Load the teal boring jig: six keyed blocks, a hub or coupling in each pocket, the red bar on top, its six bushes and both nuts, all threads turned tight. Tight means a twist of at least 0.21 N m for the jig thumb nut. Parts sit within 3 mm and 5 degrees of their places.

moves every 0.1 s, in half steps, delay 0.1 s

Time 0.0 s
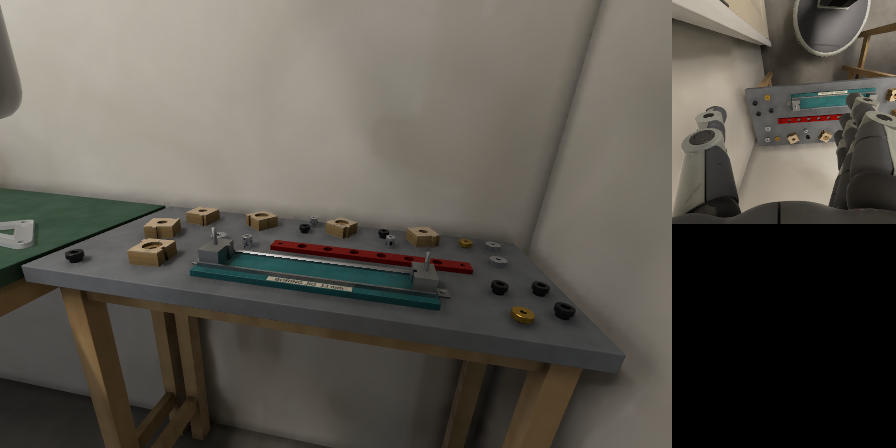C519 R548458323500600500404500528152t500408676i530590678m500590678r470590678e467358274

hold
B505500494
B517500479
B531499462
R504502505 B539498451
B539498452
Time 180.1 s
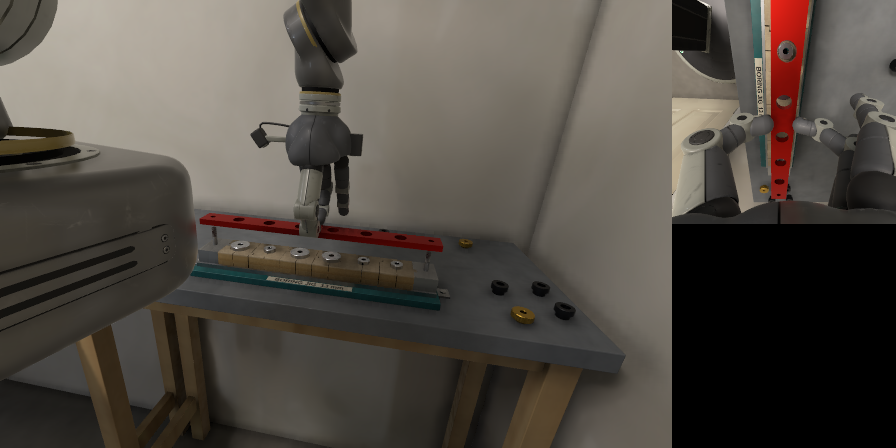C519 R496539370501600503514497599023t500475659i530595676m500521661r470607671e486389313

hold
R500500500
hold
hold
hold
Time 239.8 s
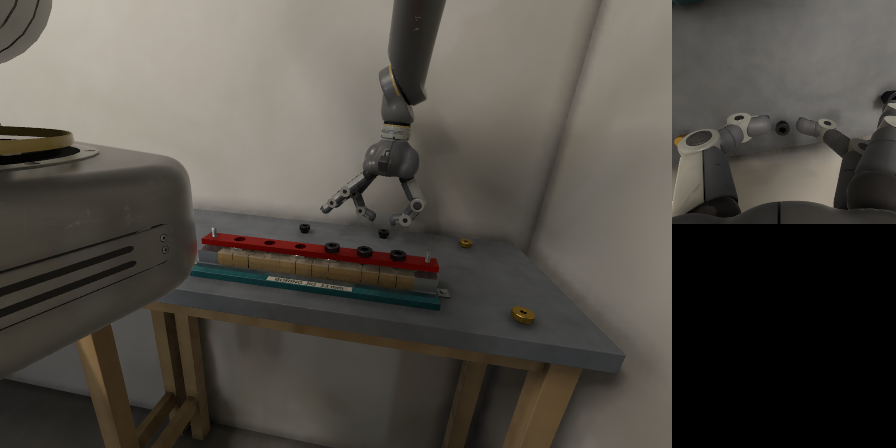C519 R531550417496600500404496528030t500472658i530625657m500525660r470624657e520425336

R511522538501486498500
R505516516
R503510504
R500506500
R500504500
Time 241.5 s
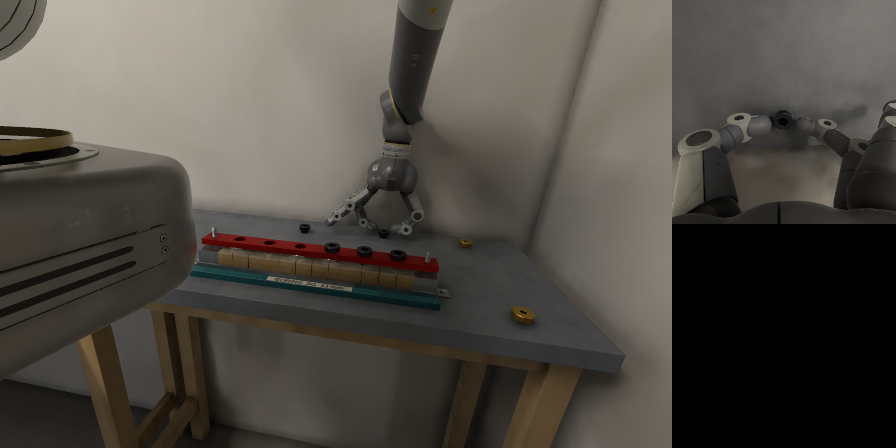C519 R533558422497600500402497522028t500473658i530625657m500524660r470625657e521432342

Rt500502500i500499501m500497499r500499501
Rt500501500i500499500m500498500r500500499
Rt500498499m500497498r500499500
Rt500501499i500497503m500494498r500497503
Rt500503498i500495504m500493497r500495504
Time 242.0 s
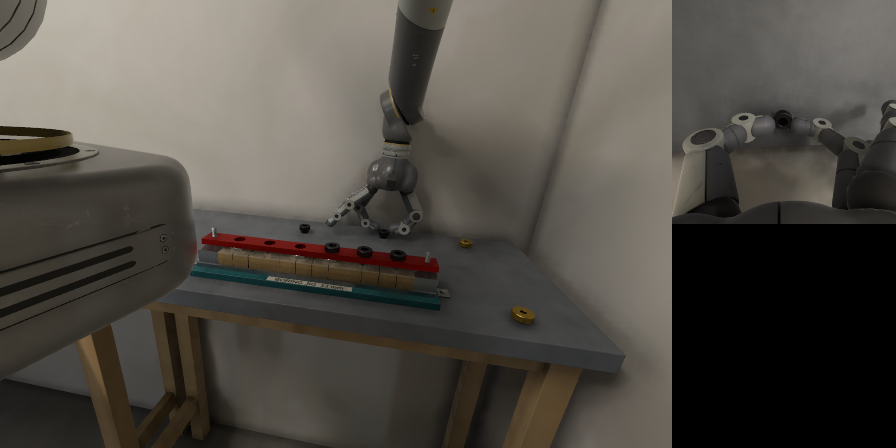C519 R533558422497600500402497522018t500476658i530624658m500518659r470623658e521432342

Rt500503499i500492506r500492506
Ri500492506m500494498r500492506
Rt500504498i500492506m500493497r500492506
R500496500t500505498i500492505m500492497r500492505
R498484499i500492505r500492505
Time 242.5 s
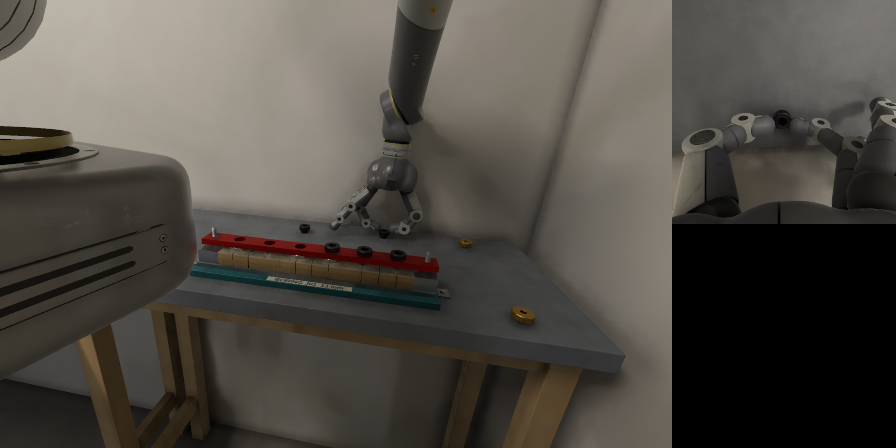C519 R533557422497600500402497522017t500476658i530611667m500517660r470611667e521432342

R493472492i500492505r500492505
R475464470502508501500i500492504r500492505
R454464447503516504500i500492504r500492504e493446450
R439466425501524507500i500493504r500491504
R427470412501532510500
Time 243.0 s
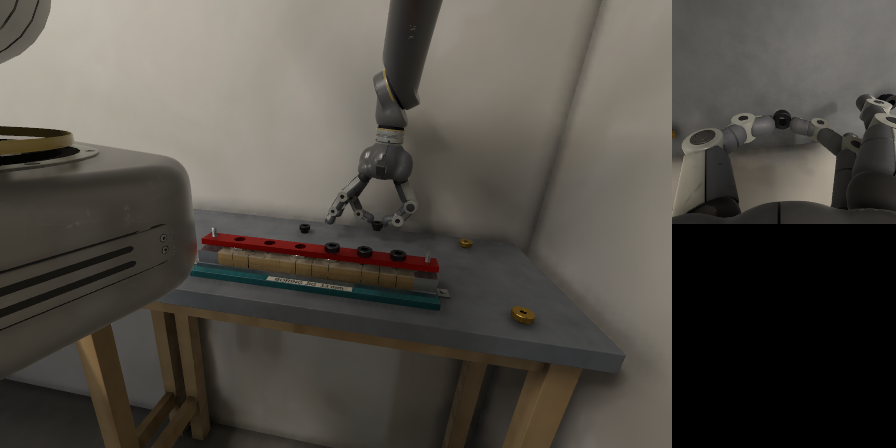C519 R524549411494600502406494533017t500476658i530599674m500517660r470598674e518420332

R422474409504536509500i500496502
R422474409504536509500
R420474408504534509500
R422476409504534509500
R427478414504532509500
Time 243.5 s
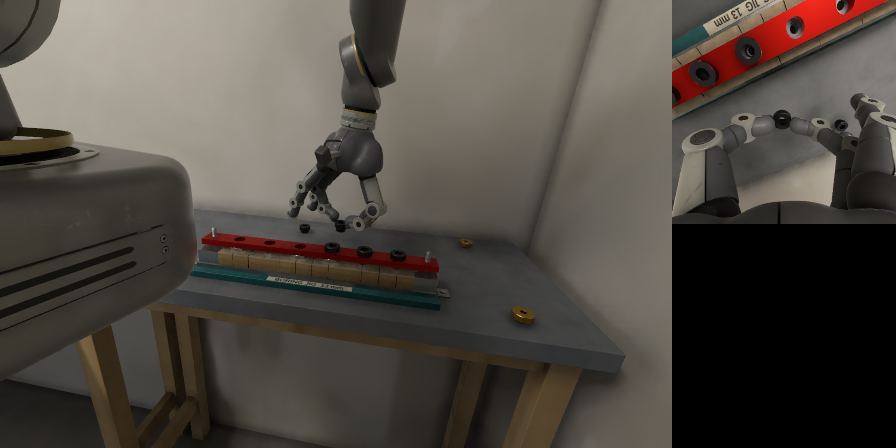C519 R502542386489599510423485562017t500476658i530595676m500517660r470595676e506400313

R433484422504528509500
R449494440503520506500
R466504458501510503500
R480508478
R492508493
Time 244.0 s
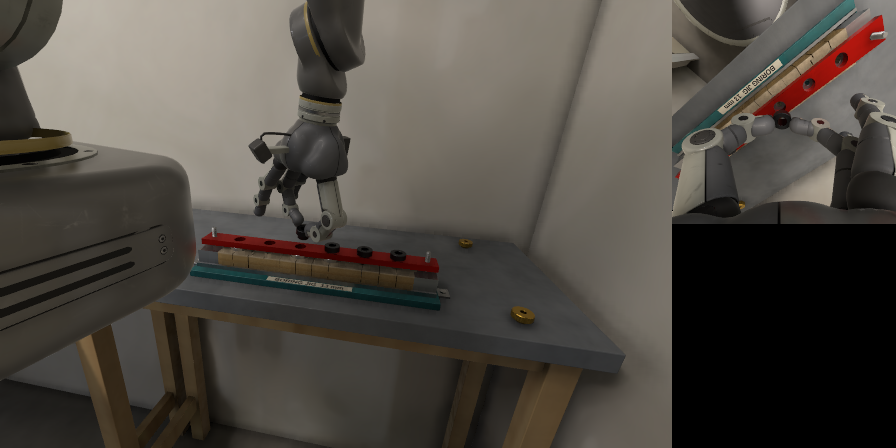C519 R490540371488598515434481573017t500476658i530595676m500517660r470595676e495392304

R498508499
R500506500499500502500
hold
hold
hold
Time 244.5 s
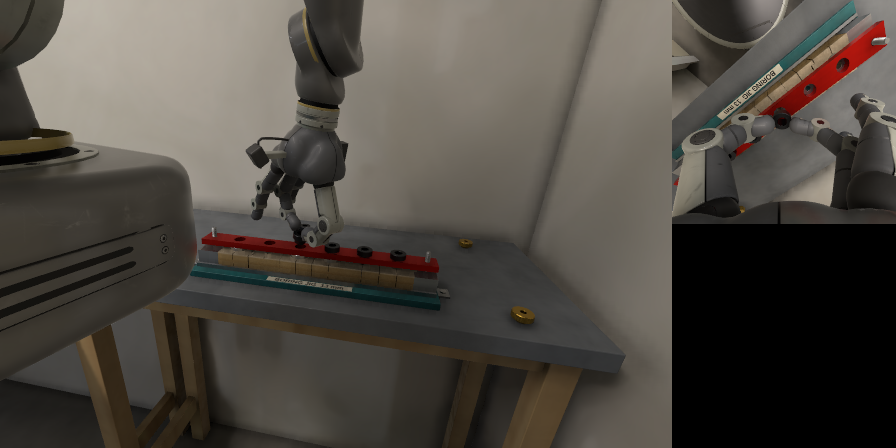C519 R490542371487598514434481573017t500476658i530595676m500517660r470595676e497392305

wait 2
R500504500498500499500
R499508502
R499508502498500499500
R500506500498500499500
R500504500496500498500
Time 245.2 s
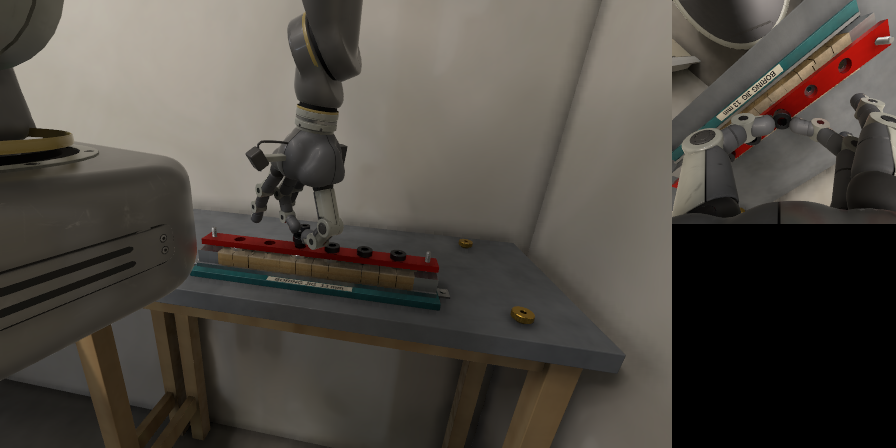C519 R490543371488598513434482573017t500476658i530595676m500517660r470595676e497393308

R500504500494500494500
R499506502488500489500
R496506503484500487500
R498502504486500488500
R499500502491500491500
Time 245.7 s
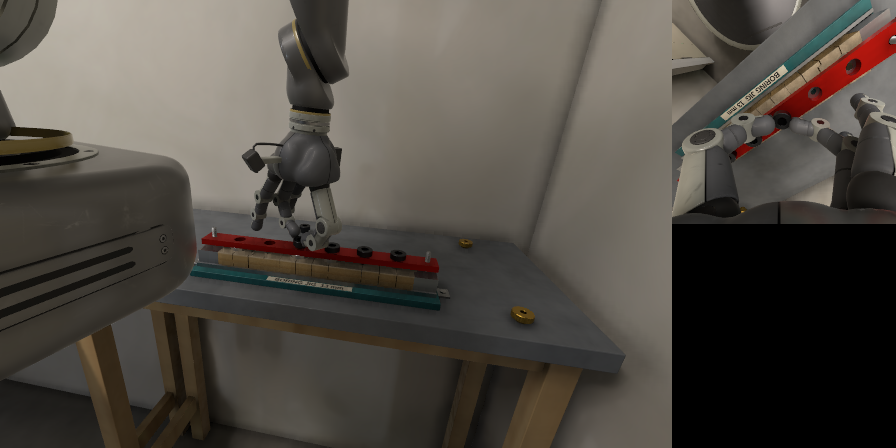C519 R489545371495600503433495574017t500476658i530595676m500517660r470595676e491392317

R499500502
hold
hold
R500502500t500504498m500494497
Rt500501499m500498499
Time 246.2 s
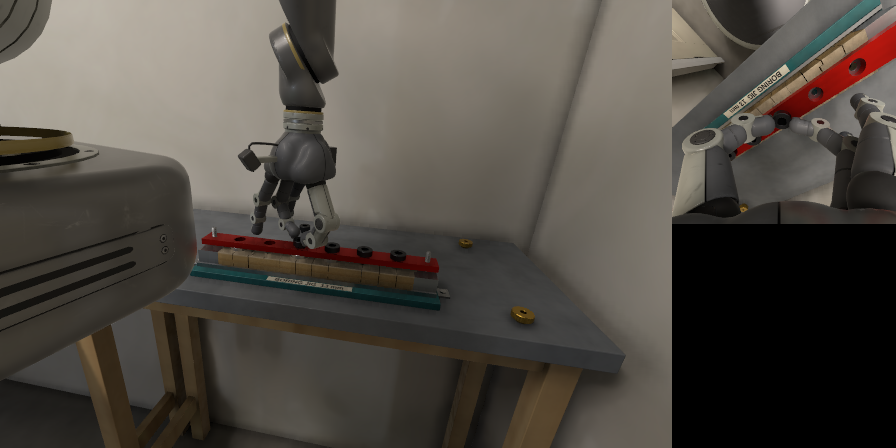C519 R490545372499600501433498574017t500476658i530595676m500517660r470595676e490392319

Rt500499500m500501500
R500496500t500498500m500502500
R498488499t500496500m500504500
R499482502t500495500i500512494m500508500r500512494
R499482518500498500500t500497500i500517491r500520489
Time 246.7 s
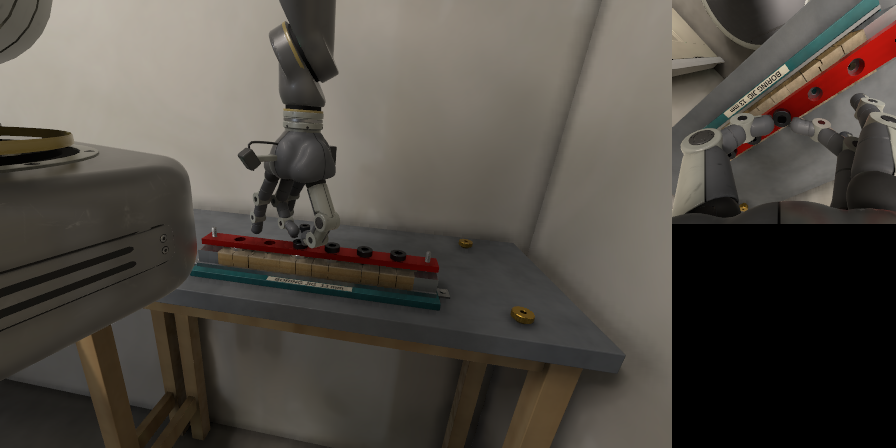C519 R489544372499600501433498574022t500474658i530595676m500520660r470595675e489391317

R497488542500494500500i500517490
R495500571499488502500i500515489r500514490
R495510591499482502500i500513490r500511491
R494518602502478501500r500509493e540546563
R492520605503478499500i500505496e536552568
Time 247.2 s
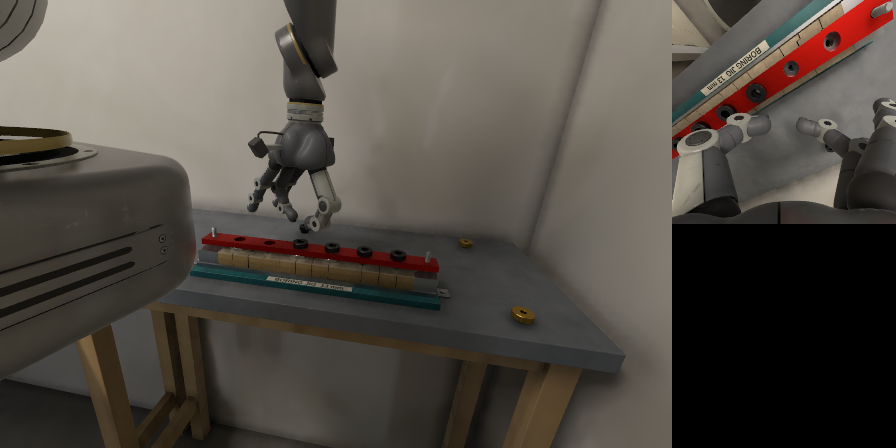C519 R488542386498600500426498568030t500472658i530619661m500526660r470619661e493396325

R494522606503476499500i500503498
R492524605503476499500r500501499
R493524595502480501500
R496524578502484501500
R498524554504490500500
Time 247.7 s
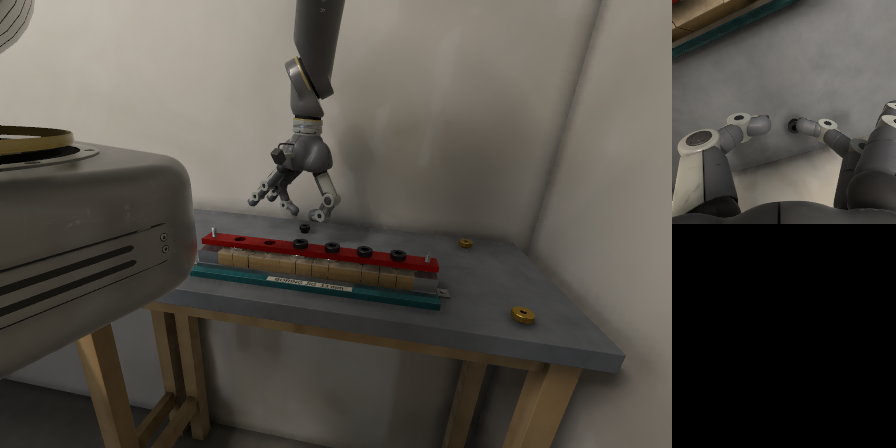C519 R486550417497600500413497549031t500472658i530625657m500526660r470625657e501414347

R498522533
R498514515503498499500
R500508504
R502506501
hold
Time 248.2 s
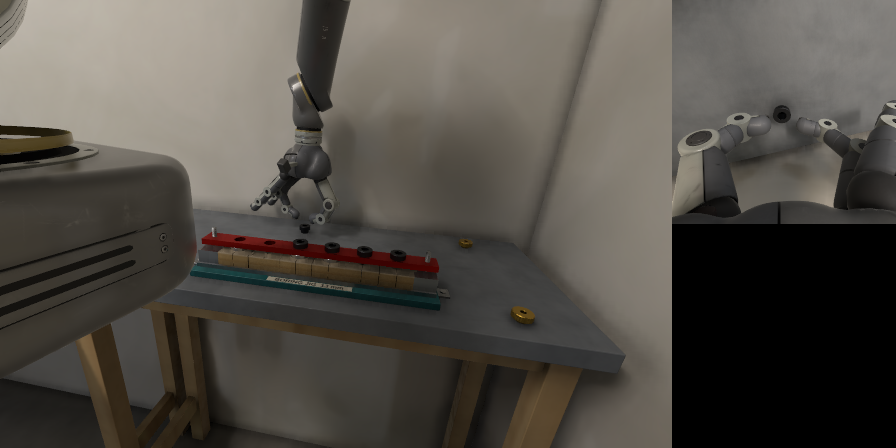C519 R486554423497600502411497546031t500472658i530625657m500526660r470625657e501418351

hold
hold
hold
R501508498
R500516500
R500516500
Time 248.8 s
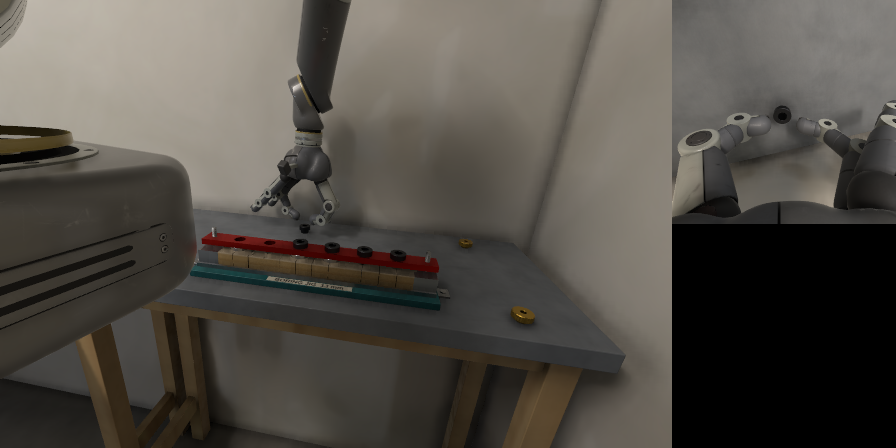C519 R486556423497600502411496546031t500472658i530625657m500526660r470625657e501419351

R500512500
hold
hold
hold
Rt500509500m500492500
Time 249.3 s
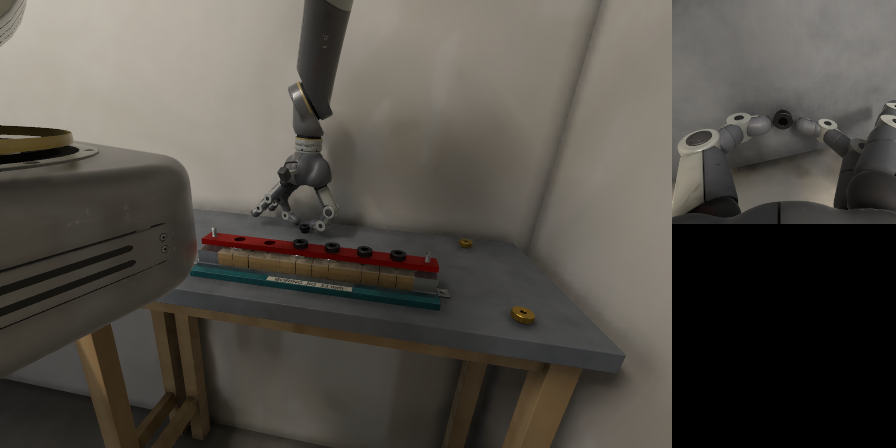C519 R486558423497600502411496546031t500472658i530625657m500526660r470625657e501420352

Rt500501499m500498499
Rt500503499i500498502m500496498r500496503
Rt500505500i500500499m500495500r500500501
Rt500509500i500500499m500496501
Rt500503500m500496501
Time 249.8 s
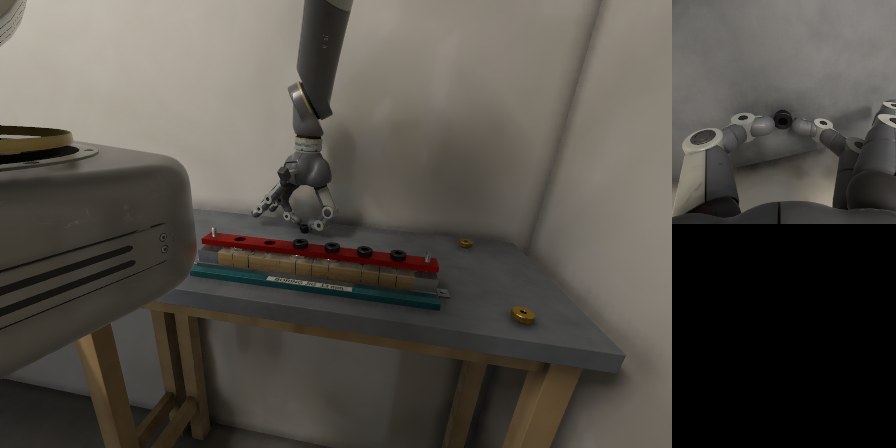C519 R486558423497600502411496546018t500478658i530621660m500520660r470624657e501420352

Rt500499499i500503497m500498499
Rt500500498i500503497m500495497r500497503
R500502500t500503498i500499501m500493496r500493506
Rt500504498i500495504r500493506
R500500500t500505498i500493505m500492497r500492506
